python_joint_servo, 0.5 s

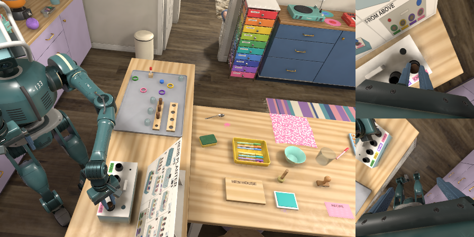R joints 140 39 -109 102 -50 97 -121, 383 -165 378, 0 0 -100, 0 -100 0, 110. L joints 90 0 -97 48 -93 76 44, 617 -1 115, 19 -3 -98, -9 -100 1, 21. Torso joints 414. Base. Camera 1055 -180 1084, -42 55 -72, 74 66 7
right.servo_j([2.440, 0.687, -1.895, 1.786, -0.881, 1.692, -2.110])
right.gripper.move(0.110)
left.servo_j([1.564, 0.008, -1.684, 0.837, -1.624, 1.332, 0.763])
left.gripper.move(0.021)
torso.move(0.414)
base.move(0.000, 0.000, 0.000)

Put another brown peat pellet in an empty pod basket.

left.servo_j([1.568, 0.017, -1.684, 0.852, -1.623, 1.335, 0.768])
left.gripper.move(0.035)
